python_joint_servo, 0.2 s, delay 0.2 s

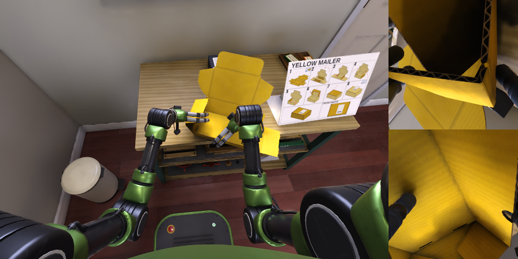R joints 0 -1 118 -4 -90 -132, 483 -171 36, -2 42 -91, -73 61 30, 91, tips 0 -50 146, 12 58 146, -12 58 146. L joints -19 8 101 7 -64 -89, 584 -70 73, 25 -85 -46, 66 50 -57, 91, tips 0 54 145, 12 -59 146, -12 -49 147. Torso joints 529. Base. Head -5 59. Camera 97 -5 759, 51 -5 -86, -9 -100 0
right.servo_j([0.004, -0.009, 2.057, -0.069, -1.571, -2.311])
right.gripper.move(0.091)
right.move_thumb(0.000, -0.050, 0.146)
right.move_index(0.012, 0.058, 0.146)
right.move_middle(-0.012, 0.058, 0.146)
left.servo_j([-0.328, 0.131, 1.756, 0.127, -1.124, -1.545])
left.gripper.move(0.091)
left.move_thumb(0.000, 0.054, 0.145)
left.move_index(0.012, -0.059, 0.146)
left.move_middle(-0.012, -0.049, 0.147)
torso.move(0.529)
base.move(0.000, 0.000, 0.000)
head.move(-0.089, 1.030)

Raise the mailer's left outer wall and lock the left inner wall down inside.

right.servo_j([0.014, 0.001, 2.021, -0.037, -1.573, -2.321])
right.gripper.move(0.109)
right.move_thumb(0.000, -0.069, 0.144)
right.move_middle(-0.012, 0.057, 0.147)
left.servo_j([-0.395, 0.128, 1.777, -0.042, -1.138, -1.559])
left.gripper.move(0.079)
left.move_thumb(0.000, 0.047, 0.146)
left.move_index(0.012, -0.056, 0.147)
left.move_middle(-0.012, -0.052, 0.147)
torso.move(0.528)
